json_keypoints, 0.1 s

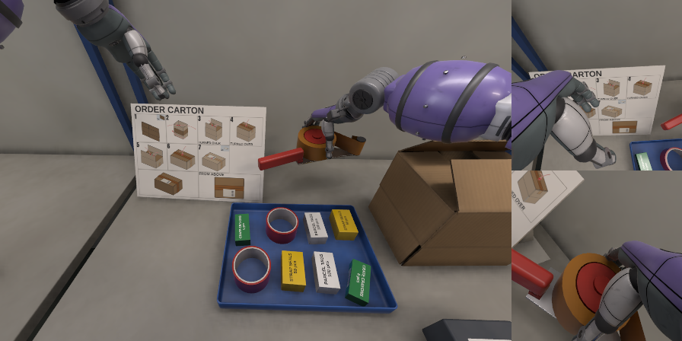R 687 -167 186, 9 -1 -100, 92 37 8, 96, tips 16 -13 122, 22 112 120, 4 106 125, -13 102 121. L 569 193 374, -15 -45 -88, -93 -25 28, 70, tips 15 -5 124, 21 -89 125, 4 -89 125, -12 -90 122. Base. Head 2 40. Camera 171 2 506, 77 2 -64, 3 -100 0
{"right": {"points": [676.1, -165.2, 305.3, 633.2, -188.3, 181.2, 740.4, -144.9, 190.3], "thumb": [16.1, -13.0, 122.3], "index": [21.9, 112.1, 119.8], "middle": [3.9, 106.5, 125.4], "ring": [-12.6, 101.8, 121.2]}, "left": {"points": [586.2, 246.8, 479.2, 527.2, 181.5, 386.2, 610.2, 203.9, 361.0], "thumb": [14.6, -4.5, 124.3], "index": [21.1, -88.9, 125.1], "middle": [4.0, -89.4, 125.1], "ring": [-12.0, -90.2, 121.6]}, "base": [0.0, 0.0, 0.000], "head": [0.029, 0.698]}

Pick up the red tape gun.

{"right": {"points": [652.2, -135.6, 347.1, 623.5, -158.7, 219.9, 723.0, -110.7, 238.0], "thumb": [14.0, 16.0, 125.3], "index": [19.1, 78.6, 126.8], "middle": [6.0, 77.4, 125.3], "ring": [-12.6, 101.7, 121.3]}, "left": {"points": [585.5, 246.9, 479.4, 526.5, 181.6, 386.3, 609.7, 204.1, 361.1], "thumb": [15.0, -4.4, 124.1], "index": [21.1, -88.8, 124.8], "middle": [3.9, -89.9, 125.1], "ring": [-12.1, -90.5, 121.5]}, "base": [0.0, -0.1, 0.000]}
